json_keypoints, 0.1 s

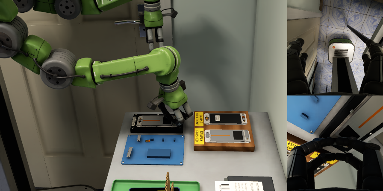R 561 -190 36, 16 21 -96, -52 85 10, 2, tips 18 -9 131, 18 9 131, -18 6 130, -18 -6 130. L 528 115 168, 0 0 -100, 0 -100 0, 126, tips 18 74 147, 18 -74 147, -18 -74 147, -18 74 147. Camera 406 -1282 780, 4 86 -51, 99 -9 -8
{"right": {"points": [541.6, -215.5, 152.2, 566.3, -199.8, 35.3, 554.7, -180.8, 37.5], "thumb": [18.4, -9.1, 131.0], "index": [18.4, 9.2, 130.9], "middle": [-18.4, 6.4, 130.3], "ring": [-18.4, -5.7, 130.4]}, "left": {"points": [528.7, 114.8, 287.8, 528.5, 41.8, 167.7, 528.5, 187.9, 167.8], "thumb": [18.4, 74.0, 146.6], "index": [18.4, -74.1, 146.5], "middle": [-18.4, -74.1, 146.5], "ring": [-18.4, 74.1, 146.5]}}

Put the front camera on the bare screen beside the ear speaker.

{"right": {"points": [552.6, -205.4, 152.3, 568.7, -180.5, 35.5, 553.7, -167.5, 38.0], "thumb": [18.4, -5.8, 128.9], "index": [18.4, 3.7, 127.8], "middle": [-18.4, 2.2, 128.0], "ring": [-18.4, -1.4, 128.1]}, "left": {"points": [528.5, 115.0, 287.7, 528.5, 42.0, 167.7, 528.4, 188.1, 167.7]}}
